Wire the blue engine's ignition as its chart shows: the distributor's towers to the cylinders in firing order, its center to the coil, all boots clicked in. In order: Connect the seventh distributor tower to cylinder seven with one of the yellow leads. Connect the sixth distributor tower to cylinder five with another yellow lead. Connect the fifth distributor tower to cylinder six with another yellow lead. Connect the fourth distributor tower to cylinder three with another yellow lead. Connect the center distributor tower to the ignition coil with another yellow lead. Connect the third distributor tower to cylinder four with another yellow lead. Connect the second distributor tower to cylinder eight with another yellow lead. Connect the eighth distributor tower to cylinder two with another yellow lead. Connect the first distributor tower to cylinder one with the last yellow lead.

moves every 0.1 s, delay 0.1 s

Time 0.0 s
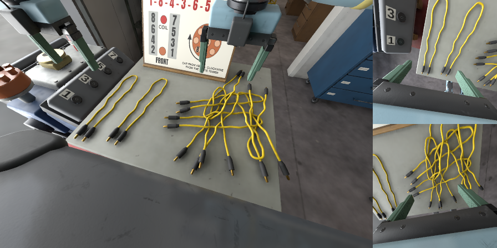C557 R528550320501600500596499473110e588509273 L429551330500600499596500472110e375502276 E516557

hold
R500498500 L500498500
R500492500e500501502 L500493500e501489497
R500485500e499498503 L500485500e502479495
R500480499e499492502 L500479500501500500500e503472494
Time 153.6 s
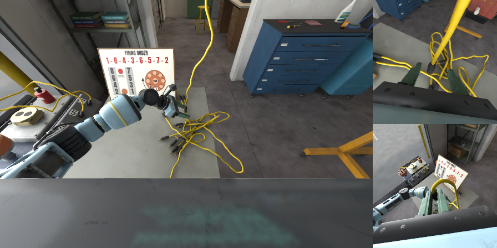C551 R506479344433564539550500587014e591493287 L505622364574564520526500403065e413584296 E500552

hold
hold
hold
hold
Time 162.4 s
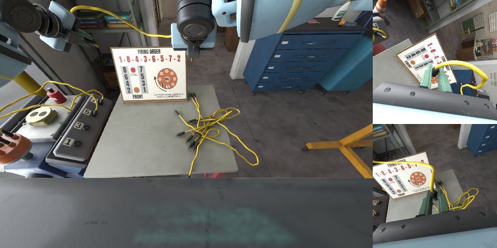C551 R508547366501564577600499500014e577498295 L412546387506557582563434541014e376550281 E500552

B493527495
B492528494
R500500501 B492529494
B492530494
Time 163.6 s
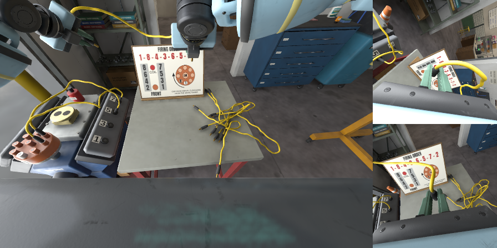C551 R508547366501564576600499500014e577498295 L412546387506557582563434541014e376550281 E500552

B490538493
B490538493
B490539493
B489539493
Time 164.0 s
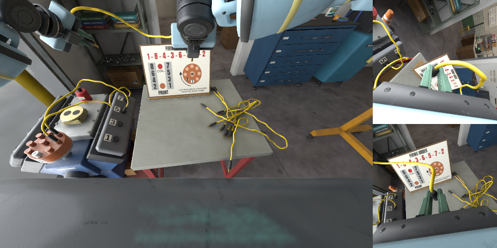C551 R508547366501564577600499500014e578498295 L412546387506557582563434541014e376550281 E500552

B489540492
B489540492
B489541492
B489541493
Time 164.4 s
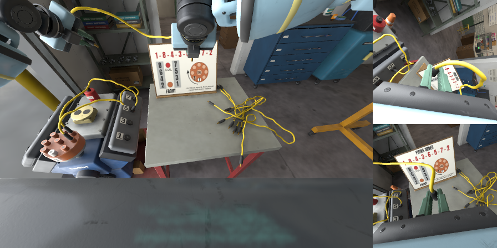C551 R508547366501564577600499500014e577498295 L412546387506557582563434541014e376550281 E500552

B489541493
B489541492
B489541492
B489542492
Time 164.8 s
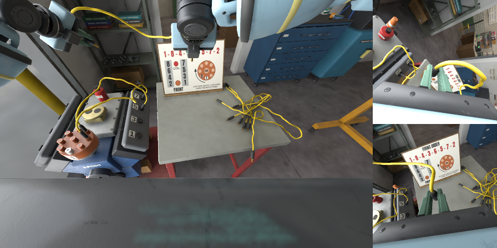C551 R508547366501564577600499500014e578498295 L412546387506557582563434541014e376550281 E500552

B489542492
B489542492
B488542492
B488542492
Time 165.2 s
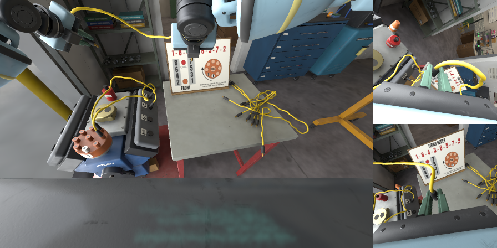C551 R508547366501564577600499500014e578498295 L412546387506557582563434541014e376550281 E500552

B489542492
B489541493
B489541493
B489541493
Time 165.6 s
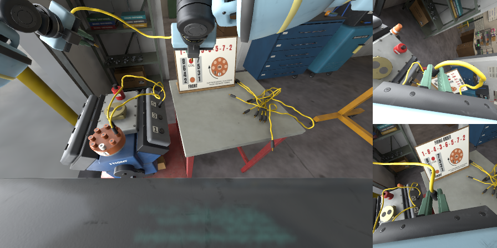C551 R508547366501564577600499500014e578498295 L412546387506557582563434541014e376550281 E500552

B489541492
B489540492
B489540492
B490539493
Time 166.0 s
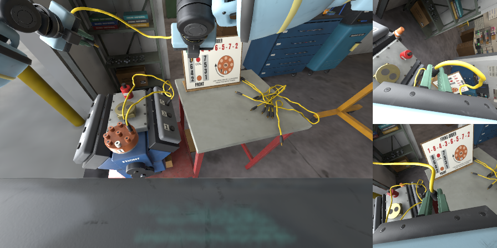C551 R508547366501564577600499500014e578498295 L412546387506557582563434541014e376550281 E500552

B490539493
B490538493
B489538493
B489537493
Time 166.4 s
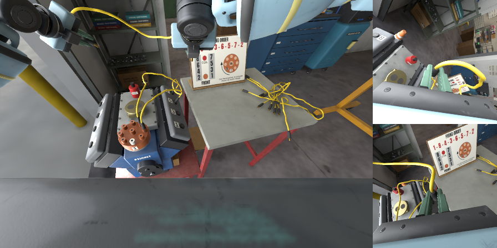C551 R508547366501564577600499500014e578498295 L412546387506557582563434541014e376550281 E500552

B490536493
B491536493
B491536493
B491534494
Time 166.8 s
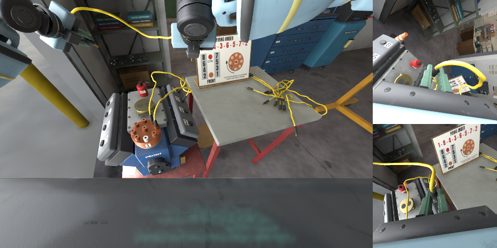C551 R508547366501564577600499500014e577498295 L412546387506557582563434541014e376550281 E500552

B491533494
B491533494
B491532494
B491531494
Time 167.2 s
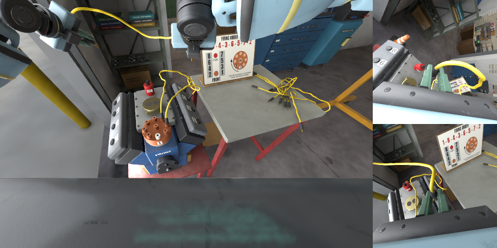C551 R508547366501564577600499500014e577498295 L412546387506557582563434541014e376550281 E500552

B492529494
B492529495
B493528495
B493527495
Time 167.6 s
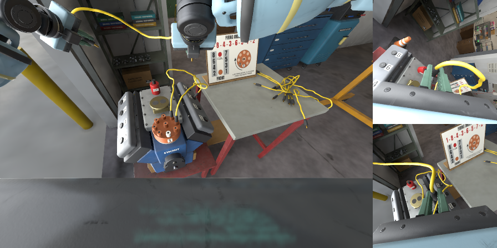C551 R508547366501564577600499500014e577498295 L412546387506557582563434541014e376550281 E500552

B493525495
B493524496
B494523496
B494522496
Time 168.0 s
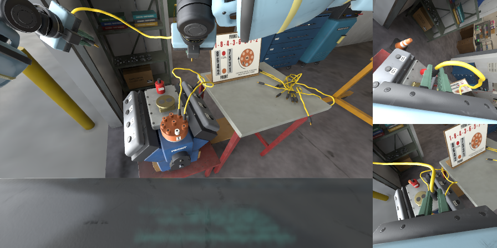C551 R508547366501564576600499500014e578498295 L412546387506557582563434541014e376550281 E500552

B494521496
B495519496
B495518496
B495517497
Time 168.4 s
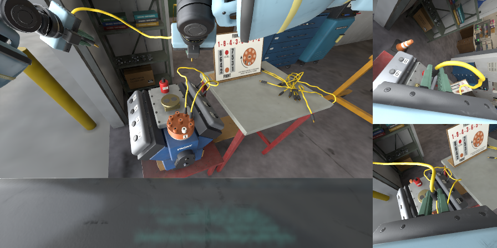C551 R508547366501564577600499500014e578498295 L412546387506557582563434541014e376550281 E500552

B496516497
B496514498
B496513498
B497512498
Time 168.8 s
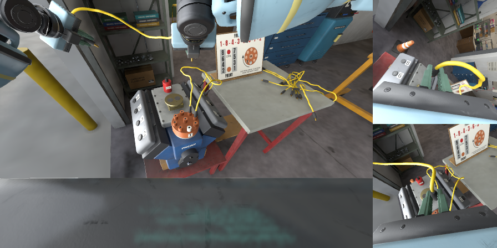C551 R508547366501564577600499500014e578498295 L412546387506557582563434541014e376550281 E500552

B498510498
B498508498
B498507498
B498506499
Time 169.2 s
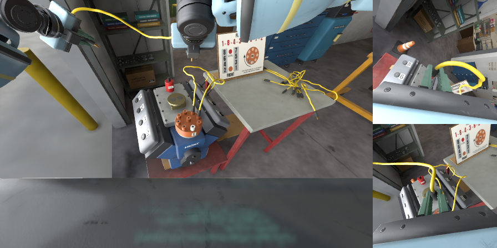C551 R508547366501564577600499500014e578498295 L412546387506557582563434541014e376550281 E500552

B498505499
B499503500
B500502500
hold
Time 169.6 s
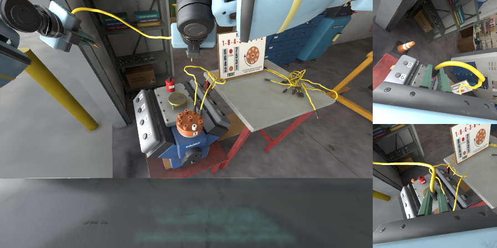C551 R508547366501564577600499500014e578498295 L412546387506557582563434541014e376550281 E500552

hold
hold
hold
R500504500 L500508500
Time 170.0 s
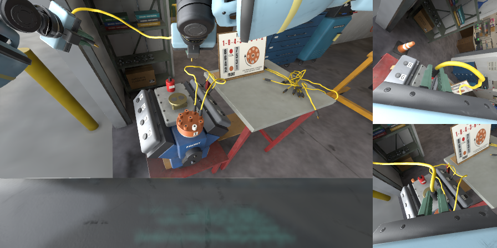C551 R508547366501564576600499500014e577498295 L412546387506557582563434541014e376550281 E500552

R499511500 L499519500
R498520499 L498535500
R497527499 L498546499
R496535499e493513509 L498555499
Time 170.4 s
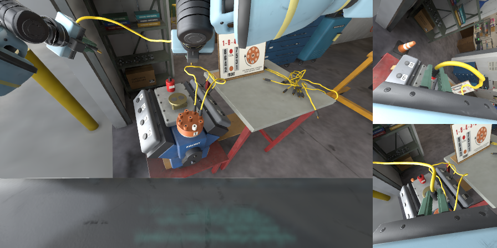C551 R507551366501564576600499500014e577500297 L412554387506557582563434541014e375554279 E500552

R495540499e493516510 L498558499
R496542499e493519511 L497558499
R496542498500499500500e491518510 L498557499
R496543498e491520510 L498559499500499500500
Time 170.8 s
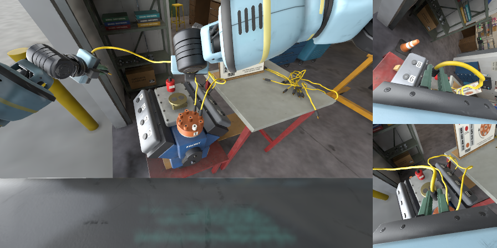C551 R506568366501564577600499499014e574507301 L411579386506557582563434541014e373563274 E500552

R496541498e491522510 L498558499
R496538499e492522509 L498558500
R498536499e493521508 L498559499
R499531500e494517506 L501554500
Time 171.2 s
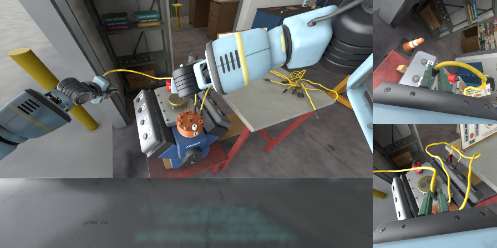C551 R504586365501565576600499500014e570516305 L410604386506557582562434541014e374572271 E500552

R499527500 L505548502
R500525500 L510539504
R500524499 L515531506
R500521499 L519525507e517514510
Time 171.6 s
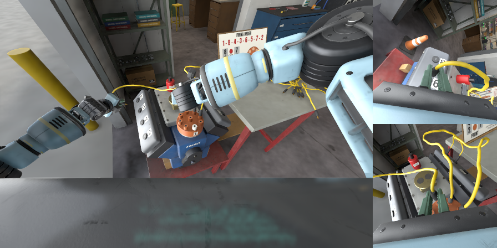C551 R504598365501565576600499500014e568523308 L412625386506557582562433541014e379581271 E500552

R500518500 L518522506
R500513500 L514516505
R500508500 L509511503
L504504501
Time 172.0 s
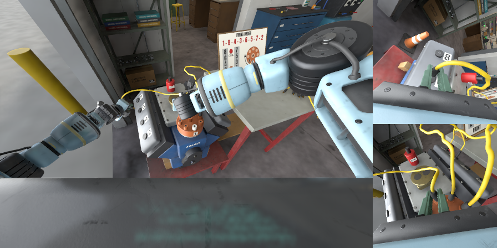C551 R503606365500565576600499500014e567529309 L419635389506557582562434541014e386587275 E500552

hold
L500500500
hold
R500501500 L501501500
R500502500e498499500 L503505501499500500500
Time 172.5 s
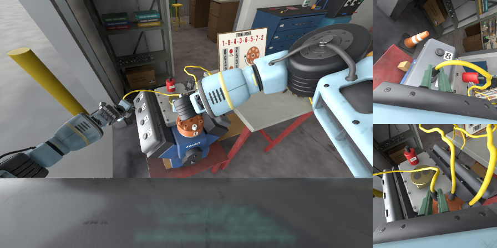C551 R503607365501565576600499500014e567530309 L421636389506557582562434541014e387588275 E500552

R499504501e497500500 L506509502498501500500
R499504501500500501500 L506508503
R499505500 L504505502
R500505500500500500500 L503504501
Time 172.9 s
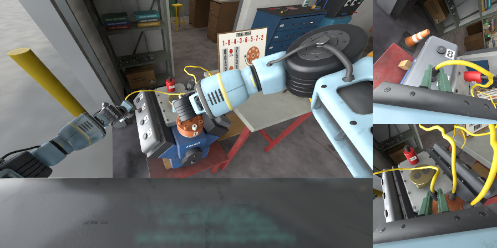C551 R503608365500565576600499500014e566530309 L423639390506558581563434542014e389589277 E500552

R500505500 L504504501
R500505500 L504504501
R500506500 L503504501
L503503500500500500500
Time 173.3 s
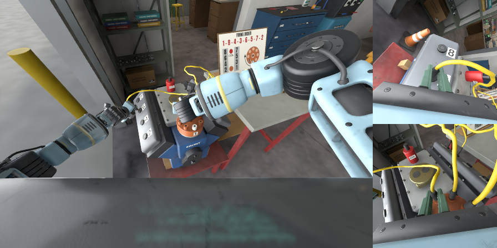C551 R503610366500565576600499500014e566532310 L424640391506558581563434542014e391590277 E500552

hold
hold
R500506499 L504505501
R500509499 L506507502
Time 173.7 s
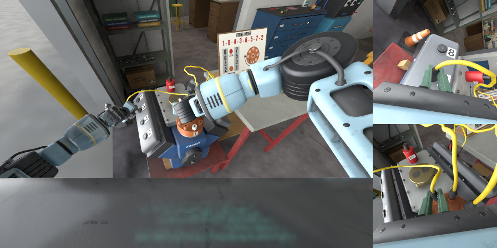C551 R503611366500564577600499500014e565532310 L424641391506557582563434542014e391591277 E500552

R500511499 L507508502
R500511499 L506508502
R500514499 L508511502
R500515500 L509512503
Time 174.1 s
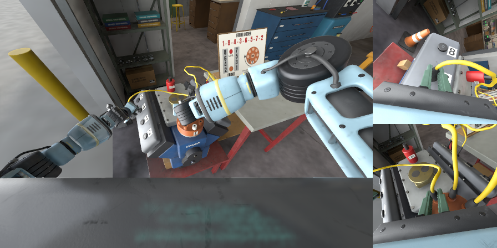C551 R503613366500563577600499500014e565535311 L425642392505557582563434542014e393592279 E500552

R500513499
L507509502
hold
hold
R500508500 L504506501
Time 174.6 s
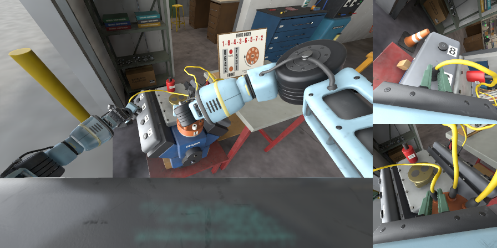C551 R503614367500563578600499500014e565536311 L426643393505557582563434541014e394593279 E500552

R500503500 L501503500
R500501500 L500501500
R500498500 L499499499
hold
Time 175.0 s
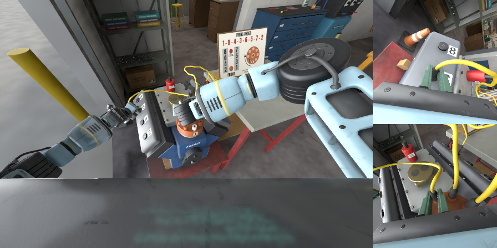C551 R503613365500564576600500501014e565535310 L426642391506557582563434542014e393592277 E500552

hold
R501499499500500500510 L500499499500500500510
R500500499500500500512 L500500499500500500517
hold
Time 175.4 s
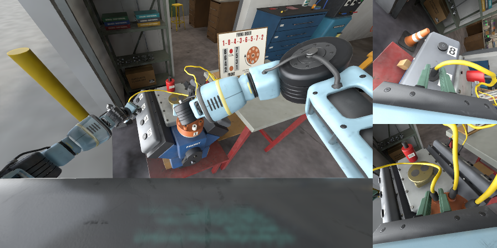C551 R503613365500565576600500501025e566535310 L426642391506557582563434542030e393592277 E500552

R500503499
R500501499 L499498496
R500499497 L498493490
R500495494 L496486482e481492488
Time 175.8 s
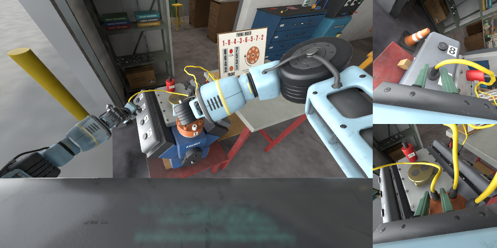C551 R503613365500565576600499501026e566535310 L425641390506558582563434542031e392592277 E500552

R500493493 L495482477500502502500e476489485
R500490491 L494480476500505507500
R500488489 L495482476500508512500
R500485488 L495482479501513518500
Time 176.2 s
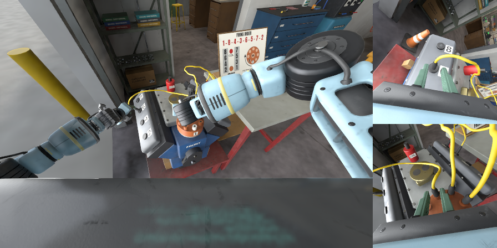C551 R503609361500565576600499501026e567532309 L423633380506558581569439538031e383587271 E500552

R500485488 L495483481502517523500
R500483489 L494484483502518525500
R500481490 L494484483502518526500
R500478492501500500500e502483496 L495483483501517525500
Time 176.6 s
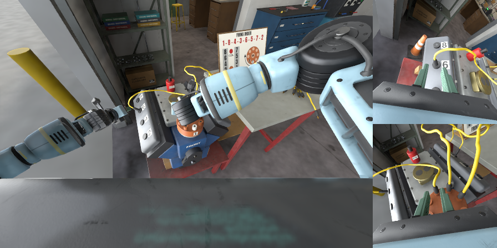C551 R503601356500565576600499501026e569527309 L421625372506557582592466517031e374579266 E500552

R500476493e502482495 L496481483501516524500
R500475494501500500500e503483495 L496475487501513519500
R500475495501501500500e504484495 L497467491501509513500
R500475497501501500500e503483494 L499460495500505506500
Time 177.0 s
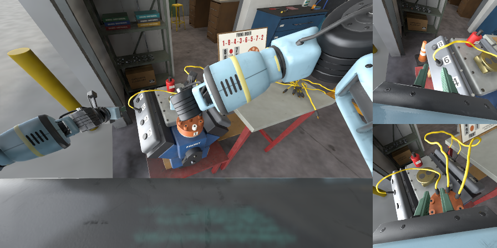C551 R503591353500563577600499501026e571519306 L419615366506557582600496495031e368570262 E500552

R500473498502500500500 L500451499500502502500
R500473498 L500449500
R500474499501500500500 L500451500
R501474500 L500450500e497481502
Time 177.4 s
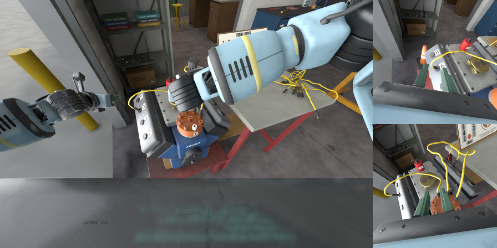C551 R503579352500562579600499500026e572513304 L418595365506557582600500492031e365561261 E500552

R502474500501500500534 L501449500e498481504
R504475500499499500500 L502451500500501500500e499484504
R507476499495499500500 L506454500500504500540
R510476499492498500500e518485489 L515460500499512500540
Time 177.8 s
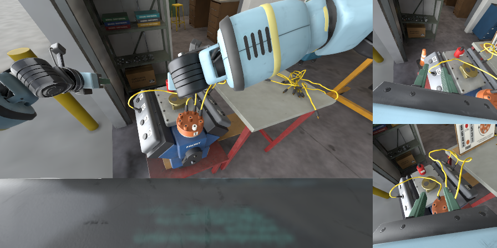C551 R504568352499563578600499501049e576507301 L419573365508557582600500491032e365553262 E500552

R513479498489497500500 L524469500498520500540
R516479497486497500500 L531474500498526501540
R518480496485497499500 L536477499497530501533
R518480496485496499500 L538478499497531501500
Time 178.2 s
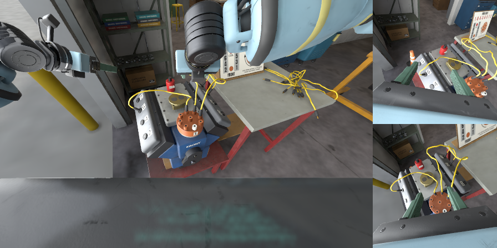C551 R510559351497575566600500505060e584502297 L430560365532560574592500460088e366549266 E500552

R517482496485496499500 L537479498498531502500
R514485496487497499500 L535480497498531502500
R511488497490498499500 L532481497498529502500
R507491498493498499500 L525485497499522502500
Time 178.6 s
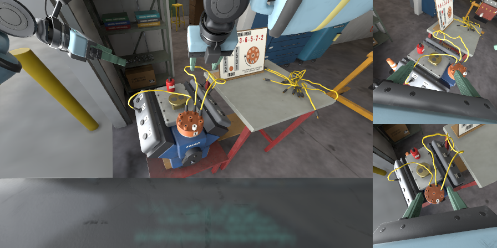C551 R517551349495587549599500511060e591501294 L445551364559563550565500424100e372547276 E500552

R505495499496499499500 L516490498500514501500
R502498499498500500500 L507496499500507500500
L502499499
hold
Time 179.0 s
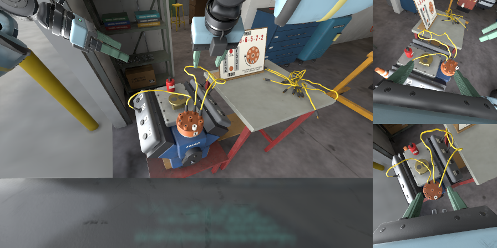C551 R519549348494589544599500512060e593502294 L451547363567564538549500413100e378546284 E500552

L500500500
hold
hold
L500501501
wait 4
B501498499
B502495499
